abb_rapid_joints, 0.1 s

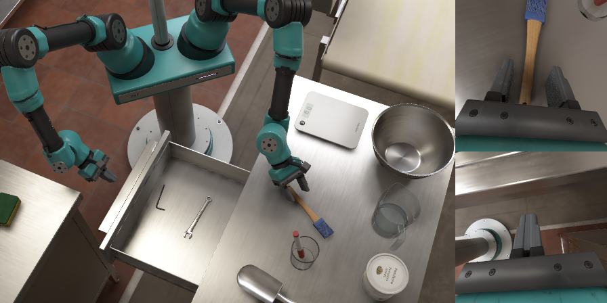R joints 26 33 119 73 27 33, 491 -320 114, 46 53 -71, 75 -66 0, 0. L joints 0 44 106 -130 34 -50, 778 224 219, 73 22 -65, 29 -96 0, 48. Camera 1382 -202 1774, -46 15 -88, 32 95 0
T_ROB_R: MoveAbsJ [26.4,32.7,119.1,73.0,27.3,33.2], vmax, fine, tool0;
T_ROB_R: g_MoveTo 0.0;
T_ROB_L: MoveAbsJ [0.2,43.6,106.1,-130.3,34.0,-49.6], vmax, fine, tool0;
T_ROB_L: g_MoveTo 48.2;

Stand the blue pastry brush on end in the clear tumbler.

T_ROB_R: MoveAbsJ [26.4,32.7,119.2,73.0,27.3,33.2], vmax, fine, tool0;
T_ROB_L: MoveAbsJ [0.5,43.9,105.9,-131.0,34.1,-49.1], vmax, fine, tool0;
